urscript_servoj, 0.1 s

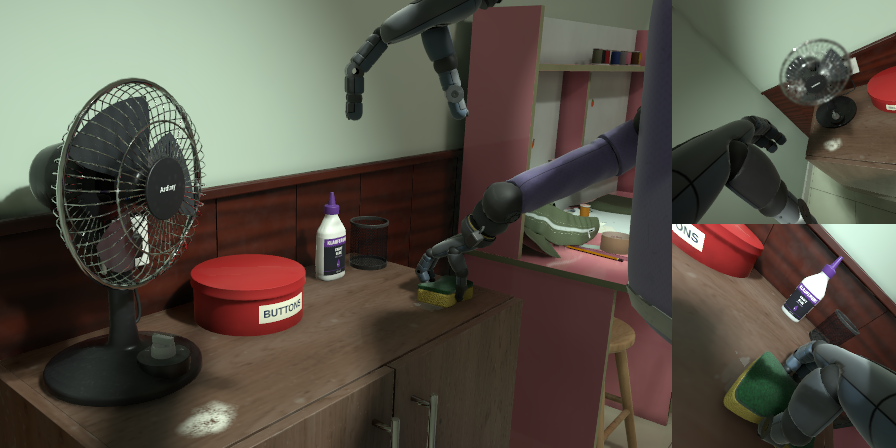R joints -28 53 3 95 14 -46 70, 306 -575 819, 0 0 -100, 71 -70 0, 44, tips 17 6 105, 26 66 106, 7 66 106. L joints 95 0 -83 91 -124 96 -93, 470 -80 1184, 0 0 -100, -100 0 0, 83, tips 17 11 104, 26 -92 107, 7 -92 107. Torso joints 454. Camera 573 556 1225, -6 -97 -24, -100 5 2
servoj([-0.4881, 0.9312, 0.0560, 1.6660, 0.2435, -0.7947, 1.2227]) # right
rq_move(119) # right
set_thumb([0.017, 0.006, 0.105]) # right
set_index([0.026, 0.066, 0.106]) # right
set_middle([0.007, 0.066, 0.106]) # right
servoj([1.6646, -0.0031, -1.4536, 1.5824, -2.1660, 1.6767, -1.6248]) # left
rq_move(0) # left
set_thumb([0.017, 0.011, 0.104]) # left
set_index([0.026, -0.092, 0.107]) # left
set_middle([0.007, -0.092, 0.107]) # left
set_torso([0.454])

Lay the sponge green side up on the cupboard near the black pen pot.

servoj([-0.3854, 0.9309, -0.0165, 1.6391, 0.2438, -0.8345, 1.2193]) # right
rq_move(168) # right
set_thumb([0.017, 0.013, 0.105]) # right
set_index([0.026, 0.062, 0.106]) # right
set_middle([0.007, 0.063, 0.106]) # right
servoj([1.6659, -0.0033, -1.4523, 1.5804, -2.1647, 1.6768, -1.6268]) # left
set_torso([0.453])
